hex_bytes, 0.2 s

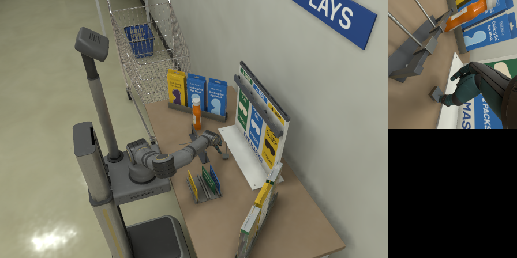R 108 1274 1221, 36 93 -3, 7 0 100, 29, tips 13 11 105, 13 67 106, 6 37 62. Base. Camera 1344, -2 68 73, 100 3 0

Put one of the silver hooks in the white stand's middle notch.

8368018CF81A758803A4D800800800800800800800800800800800800
